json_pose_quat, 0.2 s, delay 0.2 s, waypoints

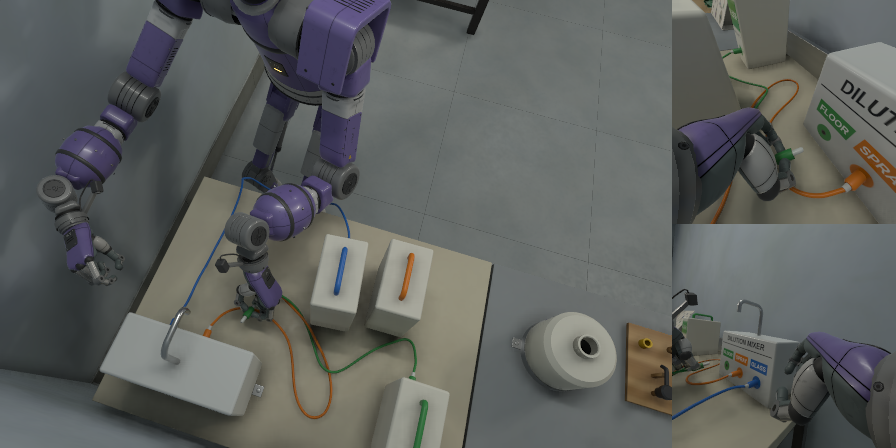R 642 -15 900, 4 72 -69, 68 49 55, 12, tips 18 28 106, 18 66 107, 7 43 74, -10 40 66. L 554 254 833, 53 -23 -82, 0 -96 27, 3, tips 19 -34 106, 18 -58 108, 7 -46 62, -10 -43 56. Base. Camera 669 494 1840, -38 -17 -91, -51 86 5
{"right": {"position": [0.642, -0.015, 0.900], "rotation": [0.125, -0.341, -0.855, -0.371], "gripper": 0.012, "thumb": [0.018, 0.028, 0.106], "index": [0.018, 0.066, 0.107], "middle": [0.007, 0.043, 0.074], "ring": [-0.010, 0.040, 0.066]}, "left": {"position": [0.554, 0.254, 0.833], "rotation": [0.132, 0.953, 0.039, 0.271], "gripper": 0.003, "thumb": [0.019, -0.034, 0.106], "index": [0.018, -0.058, 0.108], "middle": [0.007, -0.046, 0.062], "ring": [-0.010, -0.043, 0.056]}, "base": [0.000, 0.000, 0.000]}

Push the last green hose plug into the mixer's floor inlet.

{"right": {"position": [0.642, -0.015, 0.901], "thumb": [0.018, 0.027, 0.106], "index": [0.018, 0.066, 0.108]}, "left": {"position": [0.572, 0.265, 0.823], "rotation": [0.184, 0.952, 0.143, 0.198], "gripper": 0.000, "thumb": [0.020, -0.048, 0.099], "index": [0.022, -0.044, 0.099], "middle": [0.007, -0.046, 0.063]}, "base": [0.001, 0.000, 0.000]}
